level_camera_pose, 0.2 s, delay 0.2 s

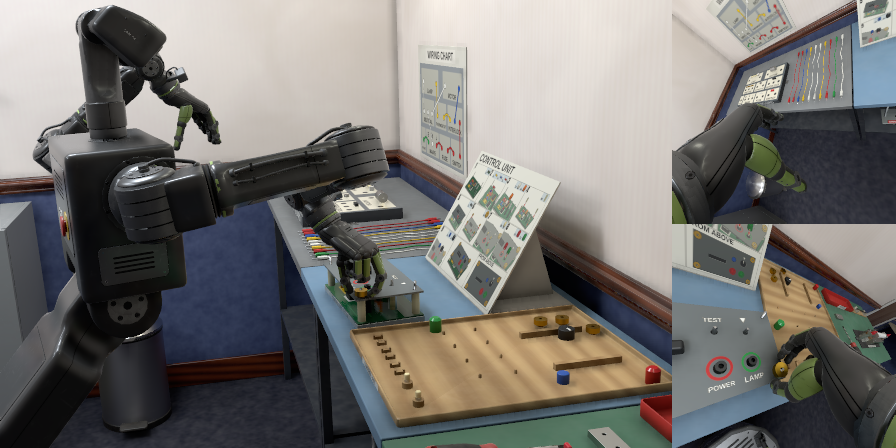R 26 496 1423, 1 100 -1, 90 -2 -44, 33, tips 15 23 124, 24 71 125, 7 71 125, -10 40 65, -22 40 58. L -350 258 1868, 0 100 -1, -70 -1 -71, 96, tips 15 12 123, 21 -106 124, 4 -106 125, -13 -107 122, -28 -104 102. Base. Camera 579, -1 25 97, 100 5 0
R506624606501600499590498456033t500500500i500500500m500500500r500500500l500500500 L412565717500600499430499429096t500500500i500500500m500500500r500500500l500500500 B500500500

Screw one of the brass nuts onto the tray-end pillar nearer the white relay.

R506624606501600500594499534033l501499502 L412565717500600500430499429096
